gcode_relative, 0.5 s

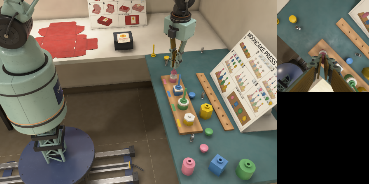R 733 -2 933, 1 0 -100, 60 -80 0, 8. Base. Camera 417 -946 1627, 10 73 -67, 99 -14 0

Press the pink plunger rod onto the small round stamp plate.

G91 G1 X0.2 Y0.9 Z-12.5 A0.0 B0.0 C0.0 S0.0
